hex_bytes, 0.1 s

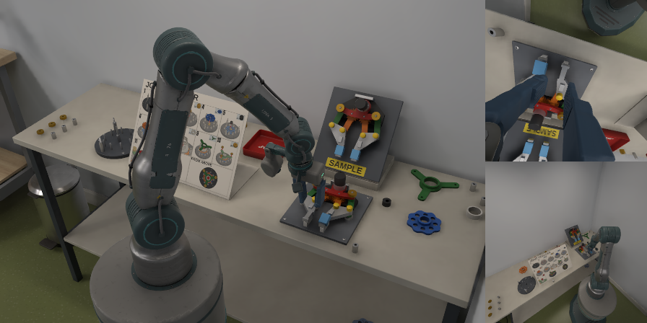R 132 960 1131, 12 97 19, -86 0 51, 33. Base. Camera 1911, -3 59 81, 100 5 0

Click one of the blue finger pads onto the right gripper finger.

80775B80E7FA783801A20800800800
